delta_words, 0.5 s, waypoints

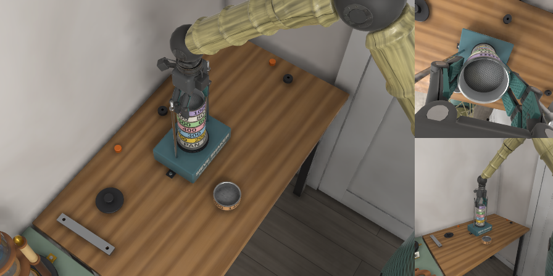R -41 1198 841, 0 100 1, 58 -1 81, 78. Camera 1458, 0 86 52, 100 0 0

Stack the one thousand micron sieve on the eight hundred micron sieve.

R down 2 ccw 1 open 11
